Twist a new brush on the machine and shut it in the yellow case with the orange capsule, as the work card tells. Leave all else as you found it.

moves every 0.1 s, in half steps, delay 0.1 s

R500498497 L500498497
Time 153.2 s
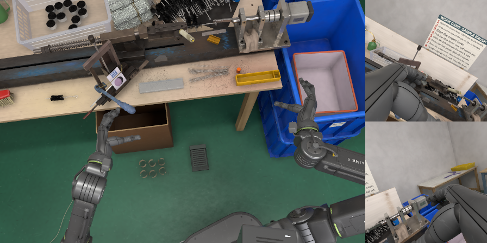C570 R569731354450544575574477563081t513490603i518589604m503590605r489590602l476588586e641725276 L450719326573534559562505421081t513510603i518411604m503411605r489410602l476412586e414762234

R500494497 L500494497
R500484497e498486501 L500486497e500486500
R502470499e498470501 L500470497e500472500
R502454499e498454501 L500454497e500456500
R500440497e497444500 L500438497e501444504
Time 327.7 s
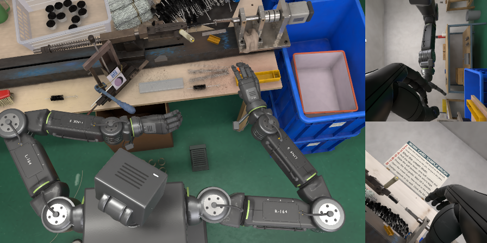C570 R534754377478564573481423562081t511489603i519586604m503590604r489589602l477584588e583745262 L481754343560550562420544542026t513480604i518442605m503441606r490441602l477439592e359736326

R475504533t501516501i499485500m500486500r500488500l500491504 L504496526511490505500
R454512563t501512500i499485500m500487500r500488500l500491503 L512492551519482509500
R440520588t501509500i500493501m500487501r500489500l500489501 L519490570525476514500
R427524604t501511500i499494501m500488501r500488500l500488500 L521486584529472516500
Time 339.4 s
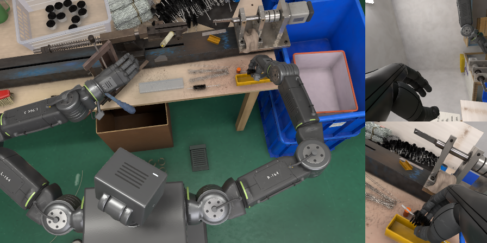C570 R553786402470595502491495599016t512523605i518551605m504552606r489552603l476548592e577735300 L451714370532539586415553508026t513480604i518442605m504441605r490441602l477439592e343722309

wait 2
R494500492
hold
Rt500510497
hold
R495504494
R495512494
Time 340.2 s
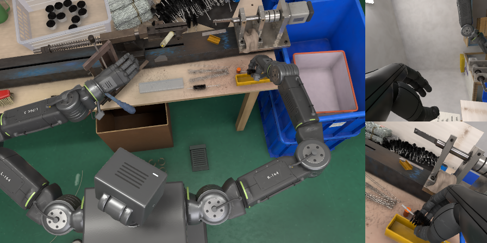C570 R553786402470595502491495599015t513524604i518552605m504552606r489552603l476548592e577735300 L451714370532539586415553508026t513480604i518442605m504441605r490441602l477439592e343722309

R495526496
R496538498499498498500
R496542498
R495538496
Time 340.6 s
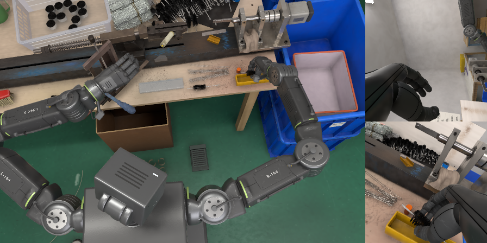C570 R553791403470595502491495599015t513524604i518552605m504552606r489552603l476548592e576737302 L451714370532539586415553508026t513480604i518442605m504441605r490441602l477439592e343722309

R495530494
R494522492
R494514492
R494508492
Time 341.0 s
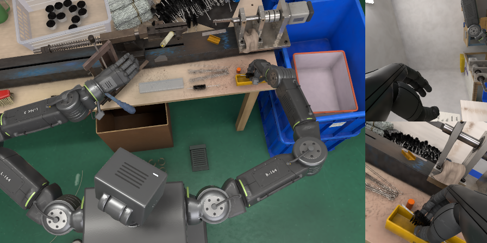C570 R553796403470595501490495599015t513524604i518552605m504552606r489552603l476548592e576738303 L451714370532539586415553508026t513480604i518442605m504441605r490441602l477439592e343722309

hold
hold
hold
Rt500507498i499497499m500498499
Rt500502500i500499500m500499500
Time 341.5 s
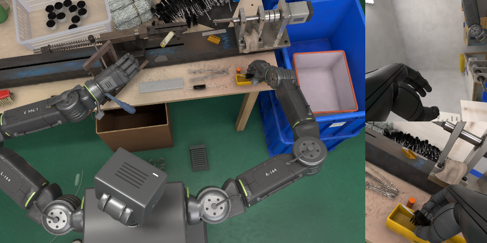C570 R553797403470595502490495599016t513524604i518552605m504552606r489552603l476548592e576738303 L451714370532539586415553508026t513480604i518442605m504441605r490441602l477439592e343722309

Rt500499500i500501500m500501500r500501500
Rt500499500r500502500l500502500
Rt500499500i500502500m500502500r500503500l500503500
Rt500498500i500503500m500503500r500503500l500504500
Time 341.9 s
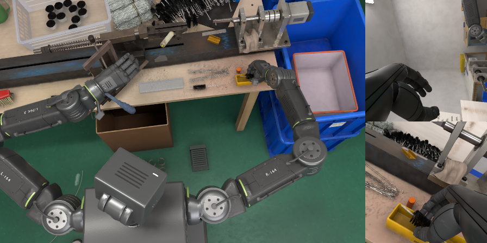C570 R553797403470595502490495599019t513522605i518553605m504553606r489554603l476549592e576738303 L451714370532539586415553508026t513480604i518442605m504441605r490441602l477439592e343722309

Rt500496500i500505500m500504500r500504500l500504500
Rt500498500m500505500r500505500l500507500
Ri500503500l500508500
Rl500507500
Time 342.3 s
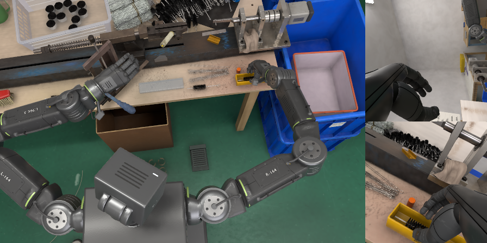C570 R553797403470595502490495599026t513519605i518558605m504558606r489559603l476556592e576738303 L451714370532539586415553508026t513480604i518442605m504441605r490441602l477439592e343722309

hold
hold
R490484490506500495500
R488472487513502491500
